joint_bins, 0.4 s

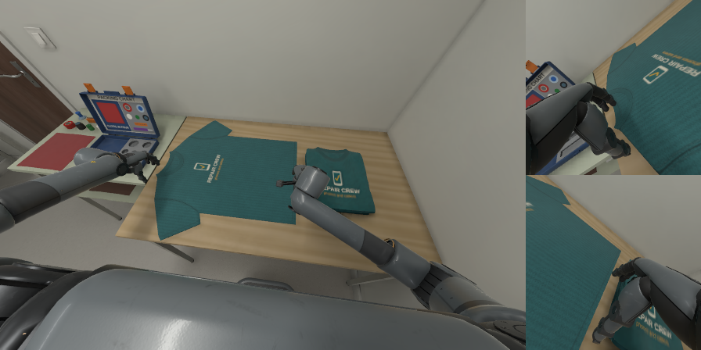R joints 18 35 -53 114 1 -77 66, 511 -78 928, 2 1 -100, 100 -2 2, 96, tips 17 -13 122, 29 106 123, 6 107 125, -18 107 121. L joints 2 83 -31 90 74 -23 10, 516 551 911, 2 0 -100, -100 1 -2, 75, tips 17 -1 124, 28 -92 125, 6 -92 125, -17 -93 121. Torso joints 775. Base. Head 7 54. Camera 122 9 1519, 58 7 -81, 12 -99 0

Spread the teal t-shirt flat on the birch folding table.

129 123 127 127 127 125 124 255 128 128 128 128 128 128 128 128 128 128 128 128 128 128 128 128 128 128 128 199 128 128 128 128 128 128 128 128 128 128 128 128 128 128 128 128 128 128
